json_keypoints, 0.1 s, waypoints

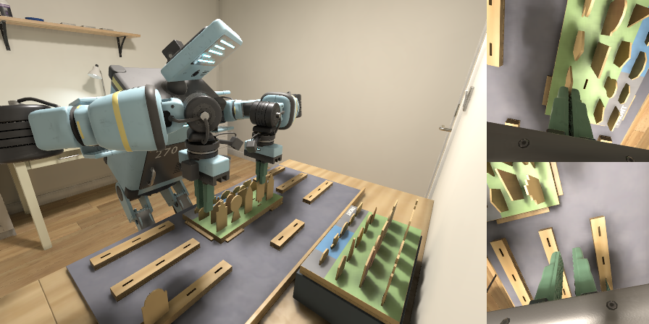R 518 -205 158, 0 0 -100, 100 1 0, 14. L 484 54 123, 0 0 -100, -100 -1 0, 2. Base. Camera 885 -500 444, -61 71 -36, 75 66 3
{"right": {"points": [518.4, -204.8, 278.3, 501.5, -204.7, 158.3, 535.4, -204.3, 158.3]}, "left": {"points": [484.3, 53.9, 242.5, 473.6, 53.6, 122.5, 495.4, 53.9, 122.5]}, "base": [0.0, 0.0, 0.000]}

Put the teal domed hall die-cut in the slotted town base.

{"right": {"points": [552.9, -290.4, 272.5, 536.2, -290.1, 152.5, 570.0, -289.6, 152.6]}, "left": {"points": [482.4, 54.4, 237.3, 473.1, 53.8, 117.3, 493.1, 54.0, 117.4]}, "base": [0.1, 0.2, 0.000]}
